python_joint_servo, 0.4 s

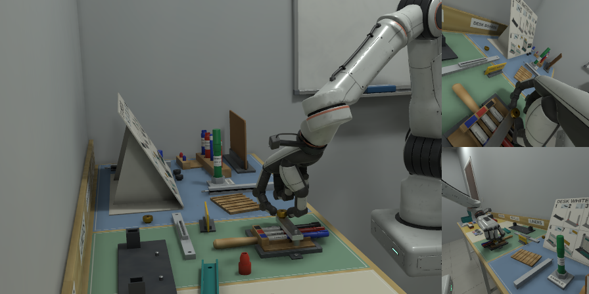R joints -41 7 113 -63 91 97, 477 186 40, 1 0 -100, 37 -93 0, 3, tips 10 48 155, 39 81 156, 9 63 98, -14 59 88, -31 58 80. Torso joints 340. Base. Camera 682 1458 483, -5 -98 -21, -100 6 -3
arm.servo_j([-0.714, 0.126, 1.977, -1.094, 1.580, 1.687])
arm.gripper.move(0.003)
arm.move_thumb(0.010, 0.048, 0.155)
arm.move_index(0.039, 0.081, 0.156)
arm.move_middle(0.009, 0.063, 0.098)
arm.move_ring(-0.014, 0.059, 0.088)
arm.move_little(-0.031, 0.058, 0.080)
torso.move(0.340)
base.move(0.000, 0.000, 0.000)

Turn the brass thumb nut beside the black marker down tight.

arm.servo_j([-0.714, 0.127, 1.976, -1.094, 1.580, 1.687])
arm.gripper.move(0.015)
arm.move_thumb(0.022, 0.040, 0.155)
arm.move_index(0.027, 0.090, 0.156)
arm.move_ring(-0.014, 0.059, 0.089)
